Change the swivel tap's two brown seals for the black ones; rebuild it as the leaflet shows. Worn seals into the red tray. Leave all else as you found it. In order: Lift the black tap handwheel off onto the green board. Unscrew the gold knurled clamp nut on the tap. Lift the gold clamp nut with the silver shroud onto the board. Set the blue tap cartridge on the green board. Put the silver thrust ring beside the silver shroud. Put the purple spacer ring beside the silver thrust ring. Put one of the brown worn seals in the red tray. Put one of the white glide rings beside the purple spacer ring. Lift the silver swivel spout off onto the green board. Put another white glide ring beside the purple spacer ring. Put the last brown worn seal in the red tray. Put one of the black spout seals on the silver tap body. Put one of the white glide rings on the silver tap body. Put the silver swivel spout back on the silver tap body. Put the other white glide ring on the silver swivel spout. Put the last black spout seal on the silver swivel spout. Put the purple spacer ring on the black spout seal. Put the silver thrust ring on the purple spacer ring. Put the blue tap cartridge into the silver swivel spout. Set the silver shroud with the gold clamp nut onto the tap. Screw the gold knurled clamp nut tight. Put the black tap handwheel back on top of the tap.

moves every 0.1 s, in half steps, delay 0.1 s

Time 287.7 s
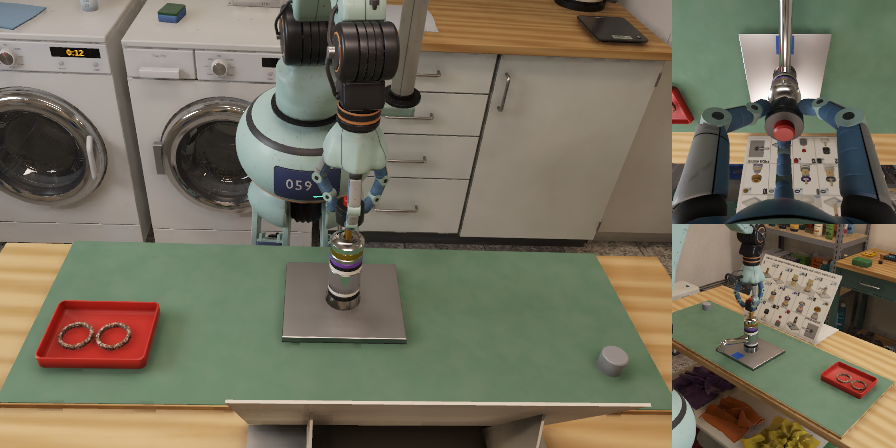C538 R514642432500600500587500450038t500474646i523514646m476514646e502533505

R500518500
R500520500
R500520500
R500520500
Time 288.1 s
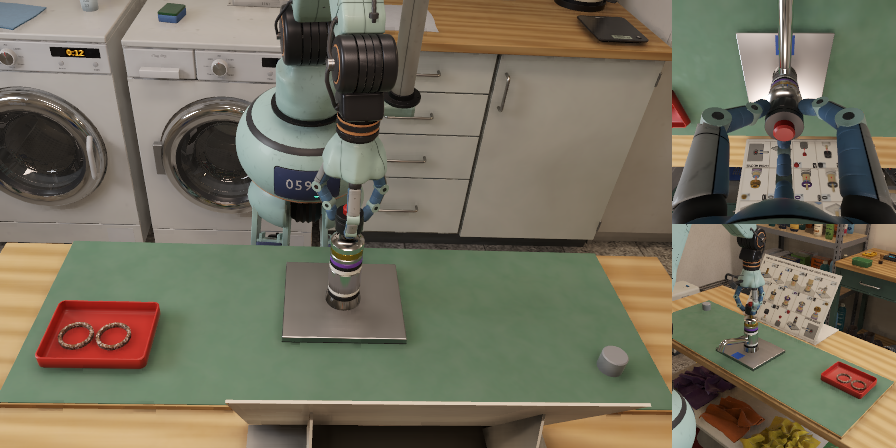C538 R514646432500600500587500450038t500474646i523514646m476514646e502534503

R500520500
R500518500
R500514500
Rt500514495i483493493m518489492
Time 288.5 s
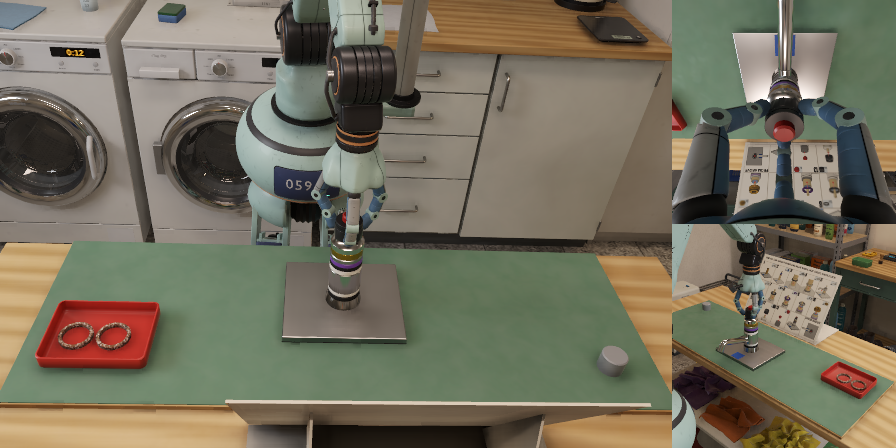C538 R514649432500600500587500450038t500474646i523514646m476514646e503535501

Rt500515494i481491491m520488490
Rt500517493i479490490m522486489
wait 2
R498504499
R498500499
R500498500
R500494500
Rt500514495i482492493m518489492
Rt500512496i484493494m517490493
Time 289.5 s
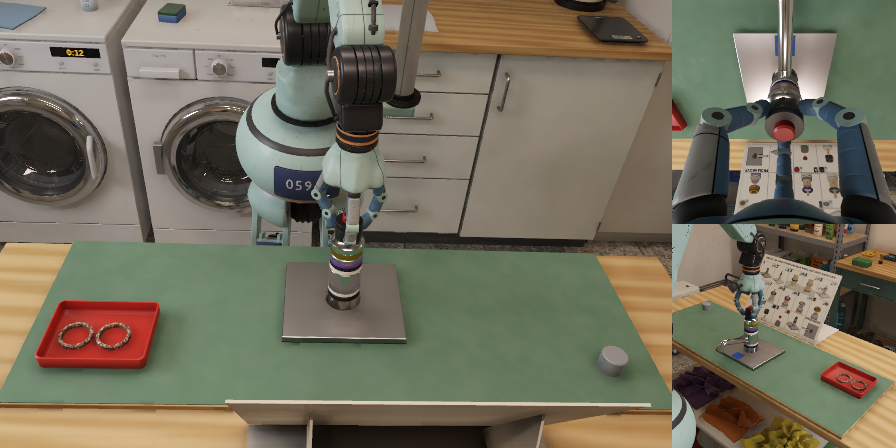C538 R514649432500600500587500450038t500474646i523514646m476514646e503535501

Rt500514495i482492492m519488491
Rt500516493i479490490m521487489
Rt500513495i483492493m517489492
R500498500t500504499i494497498m506496498
R500500500t500499500i501501500m499501500
Rt500497500i503502500m497502500
R498498499t500495500i504503500m496502500
R500488500t500483500i514508500m486507500
R500476500t500485500i512506500m489506500
R500460500t500490500i508504500m493504500
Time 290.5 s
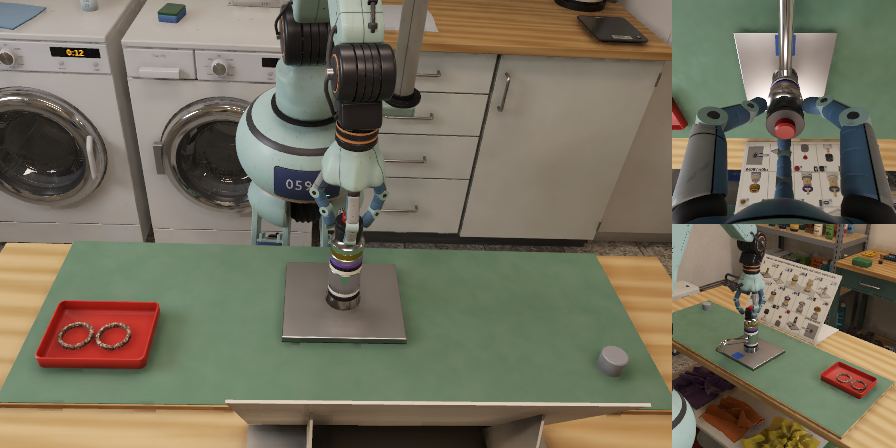C538 R514648432500600500587500450052t500467647i529517647m470518647e502534502

R499446502
R501438511
R501436523
R500438544
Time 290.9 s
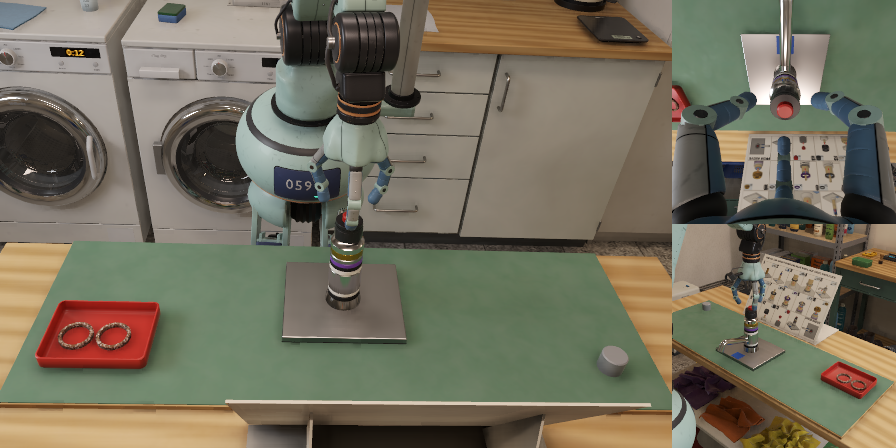C538 R514637433500600500587500450070t500457647i537521647m463521647e502531508

R499442559
R498454556
R499470546
R499488534
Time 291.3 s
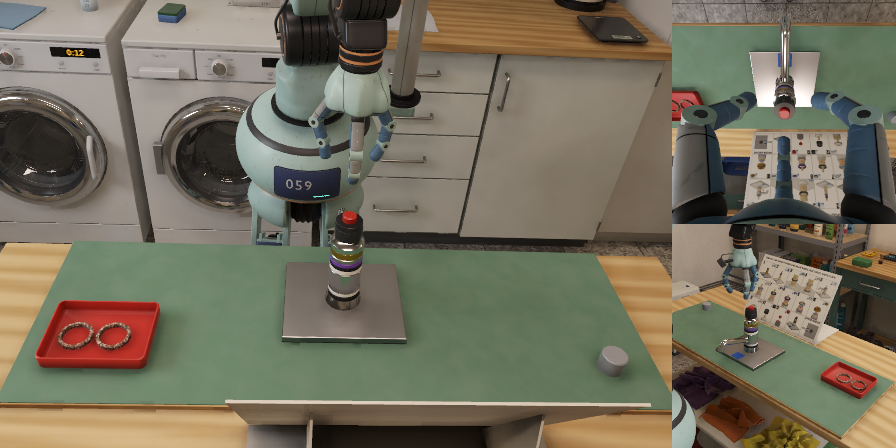C538 R514624444500600499587500451070t500457647i537521647m463521647e499526522

R499500523
R501506511
R501508504
hold
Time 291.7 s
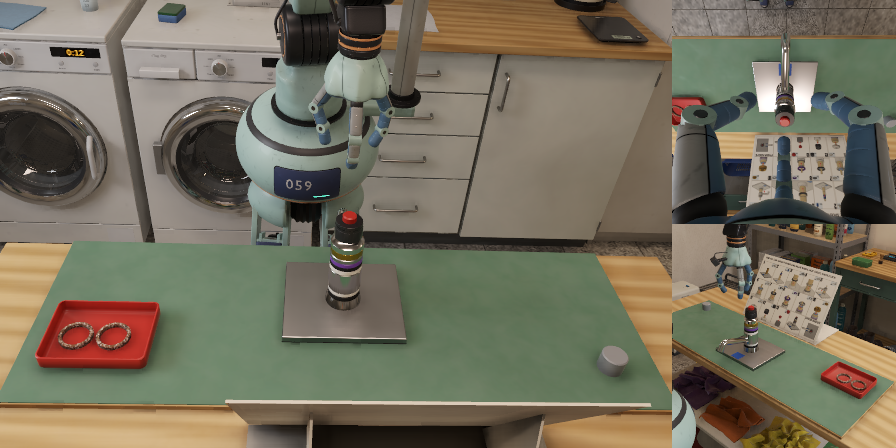C538 R514623449500600500587500450070t500457647i537521647m463521647e498525527

R500502500
hold
hold
hold
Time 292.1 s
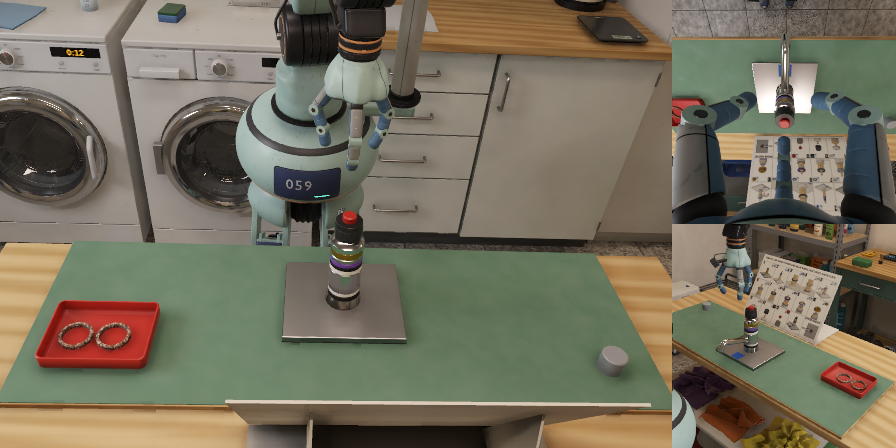C538 R514624449500600500587500450070t500457647i537521647m463521647e498525527

hold
hold
hold
hold
